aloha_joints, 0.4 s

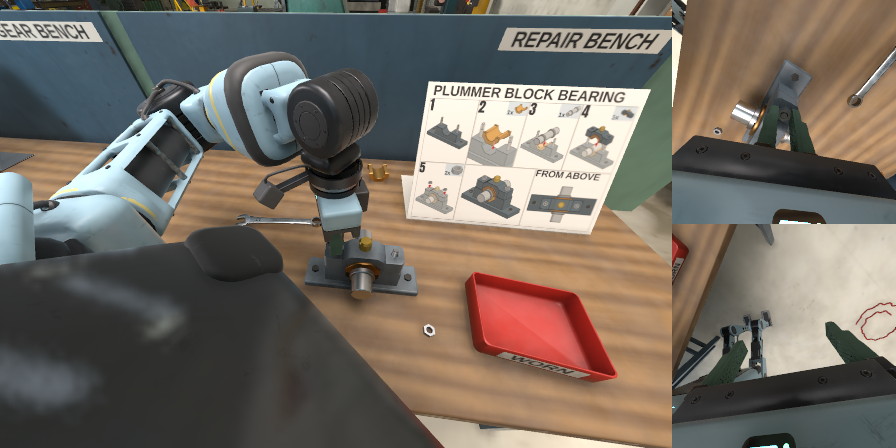R joints 45 115 18 124 130 -101 39, 310 -381 255, 0 0 -100, 0 -100 0, 110. L joints 121 59 -73 138 104 -102 -132, 347 231 106, 0 0 -100, 54 84 0, 17. Torso joints 362. Base. Head 46 47. Camera 185 58 403, 47 50 -73, 72 -69 0
[2.112, 1.025, -1.267, 2.405, 1.814, -1.774, -2.301, 0.15, 0.778, 2.011, 0.316, 2.161, 2.261, -1.763, 0.675, 1.00, 0.362, 0.000, 0.000, 0.000, 0.808, 0.815]

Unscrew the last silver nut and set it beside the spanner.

[2.121, 1.026, -1.276, 2.405, 1.814, -1.770, -1.909, 0.10, 0.778, 2.011, 0.316, 2.161, 2.261, -1.763, 0.675, 1.00, 0.362, 0.000, 0.000, 0.000, 0.808, 0.815]
